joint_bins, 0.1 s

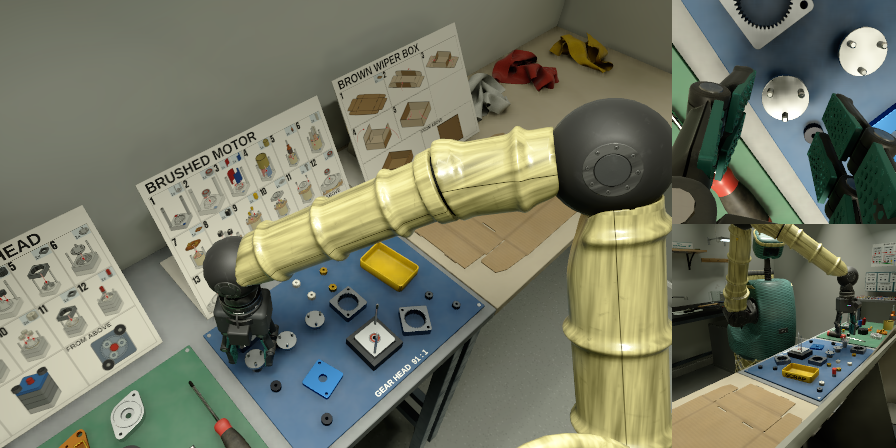R joints 149 7 47 112 -33 -54 89, 576 94 79, 1 0 -100, -46 -89 -1, 50. Torso joints 448. Camera 113 147 890, 61 -28 -74, -40 -92 1

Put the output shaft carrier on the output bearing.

127 128 127 129 128 129 128 113 128
